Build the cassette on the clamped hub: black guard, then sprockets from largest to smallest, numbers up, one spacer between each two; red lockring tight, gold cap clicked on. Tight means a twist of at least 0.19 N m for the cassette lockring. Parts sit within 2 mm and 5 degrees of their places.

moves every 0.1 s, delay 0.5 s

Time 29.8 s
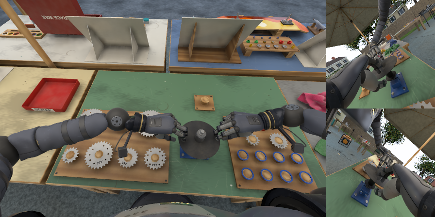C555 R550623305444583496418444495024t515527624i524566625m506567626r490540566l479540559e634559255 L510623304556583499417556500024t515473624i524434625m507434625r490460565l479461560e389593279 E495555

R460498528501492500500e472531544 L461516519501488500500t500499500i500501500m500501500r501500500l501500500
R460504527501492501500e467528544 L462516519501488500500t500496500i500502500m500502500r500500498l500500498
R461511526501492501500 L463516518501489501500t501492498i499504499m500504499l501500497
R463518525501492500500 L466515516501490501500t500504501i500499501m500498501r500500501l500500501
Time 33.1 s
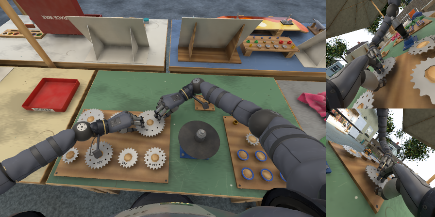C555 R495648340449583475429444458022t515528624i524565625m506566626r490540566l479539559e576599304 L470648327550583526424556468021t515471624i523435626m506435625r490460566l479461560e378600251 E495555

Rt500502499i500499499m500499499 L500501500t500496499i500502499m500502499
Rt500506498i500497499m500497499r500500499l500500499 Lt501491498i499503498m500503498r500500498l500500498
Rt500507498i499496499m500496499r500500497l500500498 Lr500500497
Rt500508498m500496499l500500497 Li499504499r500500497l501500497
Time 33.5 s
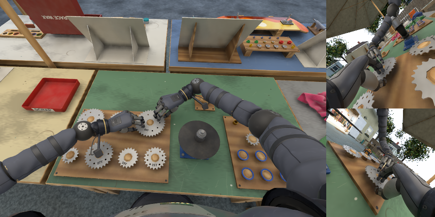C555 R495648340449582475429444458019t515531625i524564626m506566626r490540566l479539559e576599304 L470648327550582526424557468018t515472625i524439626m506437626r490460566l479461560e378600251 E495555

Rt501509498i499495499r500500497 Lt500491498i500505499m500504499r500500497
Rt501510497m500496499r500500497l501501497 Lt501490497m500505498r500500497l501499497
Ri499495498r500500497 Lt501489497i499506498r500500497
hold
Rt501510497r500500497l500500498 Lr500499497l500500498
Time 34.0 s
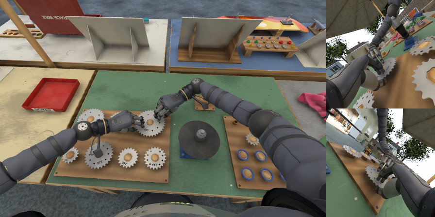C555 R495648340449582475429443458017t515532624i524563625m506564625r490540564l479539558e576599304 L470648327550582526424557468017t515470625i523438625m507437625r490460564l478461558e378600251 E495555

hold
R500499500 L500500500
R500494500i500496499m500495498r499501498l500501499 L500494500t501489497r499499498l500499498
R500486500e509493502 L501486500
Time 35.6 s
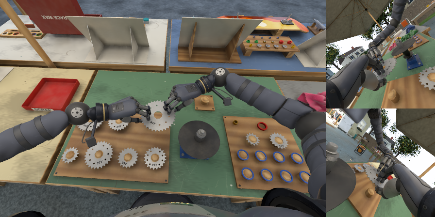C555 R508618330446582484423444470015t516532624i523561625m506563625r490543556l478542551e606587292 L482618321554582518420557481015t516470624i523441625m506439624r490457556l478458551e373585263 E495555

R535496475500506500500 L534495482500507501500
R533499477500506500500 L532498484500506501500t500488496m500502500
R529500480500505500500 L529499486500505500500
R524500483500504500500 L525500488500505500500
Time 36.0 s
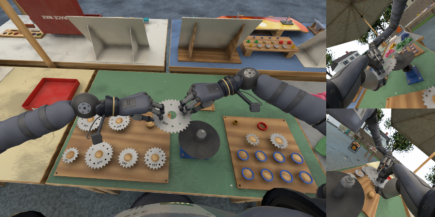C555 R525608319445583491420444480015t516532624i523561625m506563625r490543556l478542551e622578277 L497608313556582511418557490015t516470625i523441624m506439624r490457556l478458551e377582274 E495555

R519502486499503499500 L519501490
R514504490500502499500 L514503492500502501500
R508509495 L509509495
R504514498 L504514498
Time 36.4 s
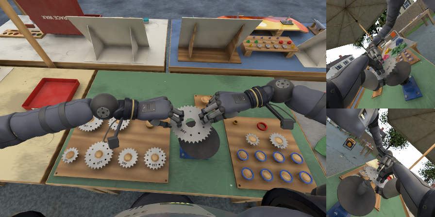C555 R537607310443582495419443486015t516532624i523561625m506563625r490543556l478542551e632564260 L510607307556582506418557497015t515470624i523441624m506439624r490457556l478458551e386584284 E495555

R501514500 L501514500
R500511501 L500511501
R499507500t499511497 L499506500
R499503500 L499503500
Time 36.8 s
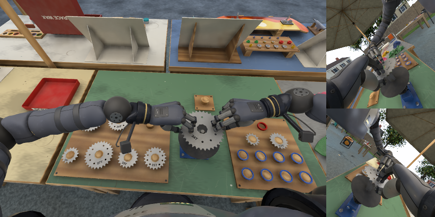C555 R544609305444583497418444489015t516532624i523561625m506563624r490543556l478542551e635556254 L516609303557582504418557500015t515470624i523441624m506440624r490457556l478458551e392586287 E495555

hold
hold
R499501502499500500500 L499501502499500501500
R499502503498500500500 L499502502498500501500
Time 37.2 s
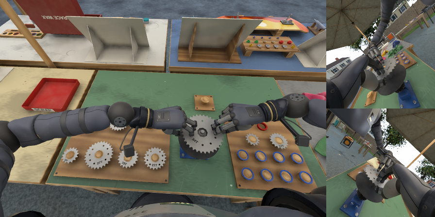C555 R544613305444583497418444489015t516532624i523561625m506563624r490543556l478542551e634557254 L517613303557582504418557500015t515470624i523441624m506440624r490457556l478458551e392588286 E495555

R500504502 L500504502
R500505501 L500505501
R499505500 L499505500
R499505500 L499505500i500502500m500500501
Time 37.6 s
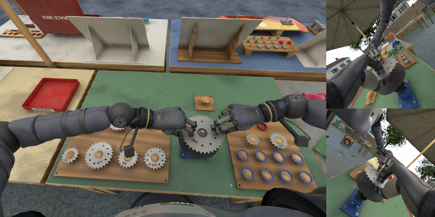C555 R544614305443582496418443490015t515532624i523561625m506563624r490543556l478542551e634558255 L517613303557582503418557500015t515470624i523441624m506440624r490457556l478458551e392588286 E495555

R499505501i501500500 L499505501
R499504501 L500504501
R500504500 L500504500
R500505500 L499505500
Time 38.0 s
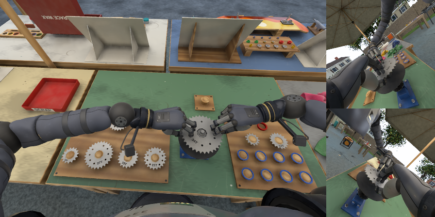C555 R544615305443582496418443491015t515532624i523561625m506563624r490543556l478542551e634559255 L517615303557582503418557499015t515470624i523441624m506440624r490457556l478458551e392589286 E495555

R499507501 L499508501
R499508501 L500509501e501500501
R499507501 L500507501
R499504501t500509497m500498499 L499504501t499490497i500501499
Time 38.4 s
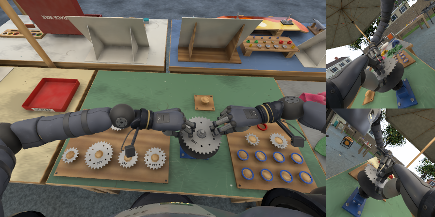C555 R545617305443582496418443491015t515532624i524561625m506563624r490543556l478542551e634560256 L517617303557582503418557499015t515470624i523441625m506439624r490457556l478458551e393590286 E495555

Rt500503499m500499500 Lt500497499i500501500
Rt500499500i500501500m500501500 Lt500501500i500499500m500499500
Rt500498500i500502500m500502500 Lt500502500i500498500m500497500
L499501501i500497500
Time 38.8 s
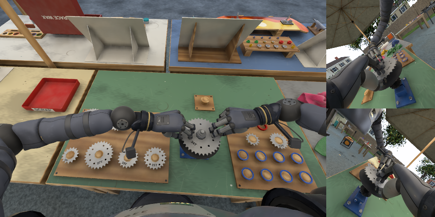C555 R544620305443582496418443491015t515531624i524561625m506563624r490543556l478542551e634562256 L517619303557582503418557499015t515470624i523441625m506440624r490457556l478458551e393590285 E495555

Rm500500501
R501500500m500499500
hold
R502500500t500501500 L498500500
R504500500 L496500500
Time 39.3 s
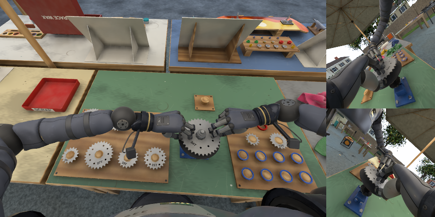C555 R544620306443582496418443491019t515529625i524562625m506564624r490543556l478542551e633562256 L517620304556583503417556499019t515473624i524440625m506438624r490457556l478458551e393590285 E495555

R505500500t500502500 L494499499
R507500500 L493499499
R509499501 L491499499
R512498501t500499499m500501500r500499501l500499501 L488498499t500498500i500497500m500499500r500502504l500501503
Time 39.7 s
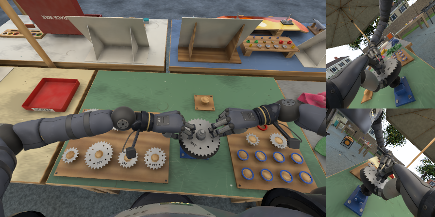C555 R545620306444582496418443490020t515528625i524563625m506563624r490543556l478542551e633562256 L516620304556583503417556499021t515474624i524438625m506437624r490457556l478458551e392590285 E495555

R513496501t500499500i500501501r500499502 L486496500t500499500
R512496501i500502501m500501501r500498506l501498505 L487497500m500499501r500502507l501502506
R510497501t500499500i499502500r500499504l501499504 L489497499i500499501m500499501l500500503
R506498500m500501501r500499507l501498503 Lr500500504l500500503
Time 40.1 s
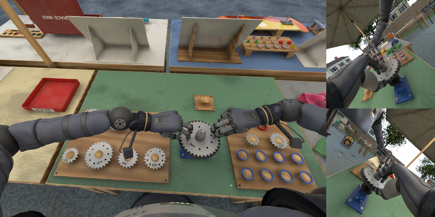C555 R548620306444582496418443491018t515530625i524563625m506563624r490543556l478542551e634561256 L513620304556583503417556499020t515473624i524438625m506437624r490457556l478458551e390590283 E495555

Rl500499504 Lr500500502l500500502
Rr500499503l500500504 L500500500r500500502
Rr500500502
Rr500500501 Ll501500501
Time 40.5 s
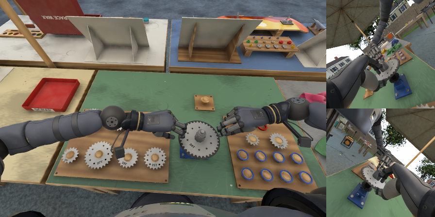C555 R553619307444583496418444490021t515529624i524565625m506565625r490541561l479540555e634557254 L507618303556583503417556499021t515472624i524435625m506435625r490459563l478460556e386588280 E495555

Rt500496501i500506502m500497497 Lr500500501
Rt500484502i498519503m499485485
Rt500473501i496527501m499479468 Ll500501501
Rt500469499i494530497m500484458
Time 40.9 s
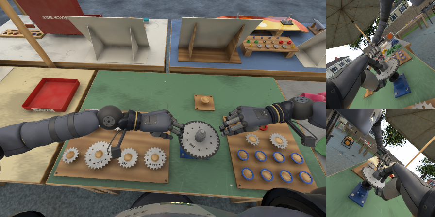C555 R554618306444582496418444490022t515528624i523565625m506565626r490540566l478539560e634557254 L507618303556583503417556499022t515472624i524435626m506435625r490459565l478460558e385588279 E495555

Rt500476497i494522496
Rt500486497
Rm500500495
Rm500501496
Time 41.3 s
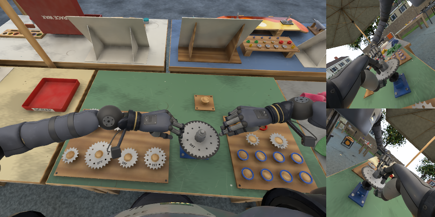C555 R554618306444583496418444490039t515513626i522584628m505549608r490540566l478539560e634557254 L507618303556583503417556499022t515472624i524435626m506435625r490459566l479460559e385588279 E495555

R500499500 L500499500
R501492500 L499492501
R504485498499499498500t500509501i499496501 L496486504i500501500
R514485494498497493500t500515501i499488502 L487491514t500499500m500501500
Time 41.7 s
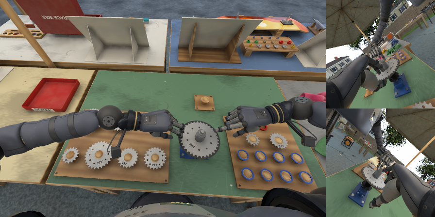C555 R554618306444582496418444490071t515489623i516606624m506543577r490540566l478539560e634557254 L507618303556583503417556499022t515472624i524435626m506435625r490459566l479461560e385588279 E495555

R523489491497495488500t500515497i500488501 L479500524
R528500489496494486500t500512491i500487495 L473508531500499499500
R529512489496493485500t501513483i500489489 L470513535
R525522491496493484500t501509489i501489487 L470515536e499506493
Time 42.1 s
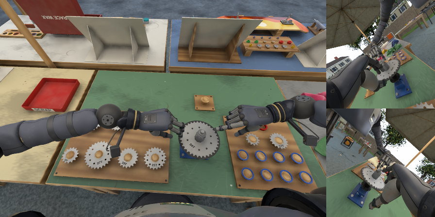C555 R555615306445583495417444490069t515490623i515605624m506544574r490540566l478539560e635555253 L506615304556583503417556499021t515472624i524435626m506435625r490459566l479461560e384587280 E495555

R520530493496494484500t499503501i500494496m500500499r500500499l500500499 L471514536
R515534494496493484500t500500499i500499496m501500500r499500500l501500500 L471514536501499501500
R512535495496493484500t500500498i499500500m501500500r499500500 L470515535
R509533496496494485500t500504496i500497499m500500499r500500499l500500499 L469515535500499500500
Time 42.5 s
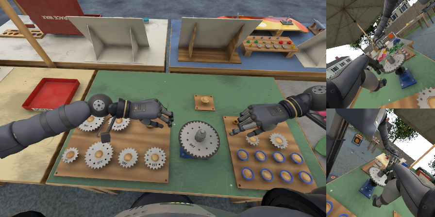C555 R569617301467593485408464484036t516513612i515584617m506544574r490540566l478539560e635549251 L493618319557582503418557498020t516471624i524436626m506436625r490459566l479461560e382590275 E495555

R508530497497495487500t500501497i501498495m499500500r501500500l500499500 L470514535500499500500e508502508
R506527498498496491500t499500501i500499499l501500500 L471514535e509500512
R504523498499498495500t500499498i500501496m500500501r500500501l500500501e497510507 L471514535501499501500e511500514
R503517498 L473513531
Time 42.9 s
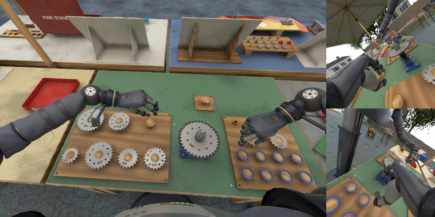C555 R575630298488597478404483477032t516515610i515580612m507544574r490540566l479539559e634556254 L482624333556583504417556498020t516471624i524436626m506436625r490459566l479461560e384592274 E495555

R501511500t500500498 L476510527
R500507499 L481509522500499500500
L485507518
L489506513
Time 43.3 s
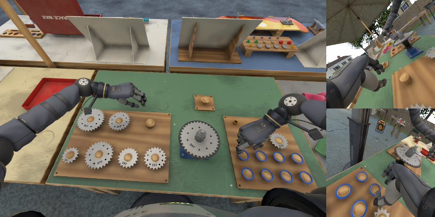C555 R579643297504597474404496472030t516516608i516578609m506544574r490540566l479539560e633564258 L467631350556582506418556497020t516471624i524436626m506436625r490459566l479461560e388593279 E495555

L493504509
hold
L499500501
hold
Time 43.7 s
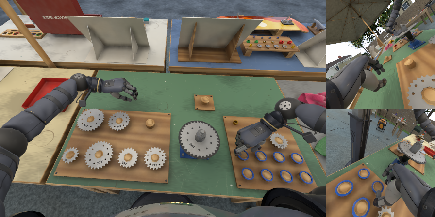C555 R579646297504597474404496472030t516516607i516579607m506544574r490540566l478539560e633565258 L459634359557582506418557497020t516471624i524436626m506436625r490459566l479461560e394593285 E495555

hold
R500505500
R500511500500499499500
R500513500
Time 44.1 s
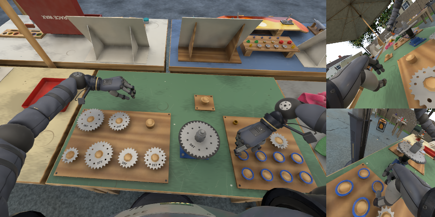C555 R579646297504597475404496472030t516516607i516579607m506544574r490540566l478539560e633565258 L457636361556582506418557497020t516471624i524436626m506436625r490459566l479461560e396593287 E495555

R500513500
R500511500
R500507499
R500504499
hold
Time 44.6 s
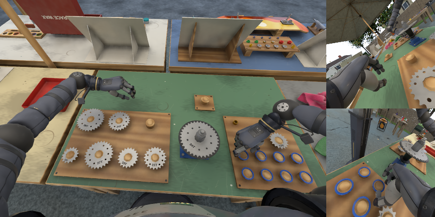C555 R579649297505597474404497471030t516516607i516579607m506544574r490540566l478539560e632567259 L457636361556582506418556497020t516471624i524436626m506436625r490459566l479461560e396593287 E495555

hold
Rt501503499i501496500
Rt501505499i501495500
Rt501505500
